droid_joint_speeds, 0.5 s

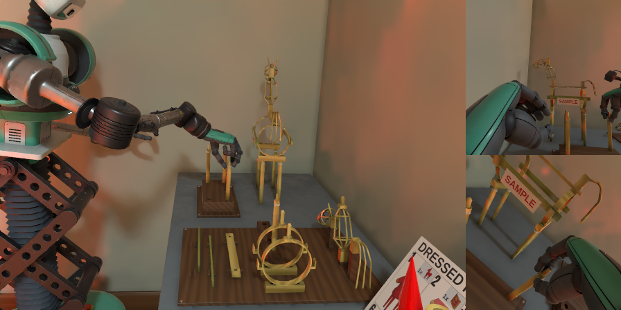R joints 72 23 -84 93 20 -63 71, 584 31 158, 24 5 -97, 95 19 25, 11, tips 15 34 124, 24 58 125, 6 62 125, -10 43 56, -21 40 52. L joints -51 1 23 131 149 -36 -94, 314 271 196, 79 -50 -35, -57 -38 -73, 13, tips 15 -33 124, 21 -61 125, 4 -61 125, -12 -62 122, -28 -63 109. Torso joints 252. Base. Camera 479 -1209 524, 9 96 -26, 100 -9 4

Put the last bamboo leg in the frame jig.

[0.13, 0.38, 0.10, 0.19, 0.22, 0.04, -0.15, 0.63, 0.000, -0.023, 0.000, 0.000, 0.026, 0.000, 0.000, 0.020, 0.000, 0.000, -0.004, 0.014, -0.001, -0.002, 0.008, 0.00, 0.00, 0.00, 0.00, 0.00, 0.00, 0.00, 0.86, 0.000, 0.000, 0.000, 0.000, 0.000, 0.000, 0.000, 0.000, 0.000, 0.000, 0.000, 0.000, 0.000, 0.000, 0.000, -0.001, 0.000, 0.000, 0.000]
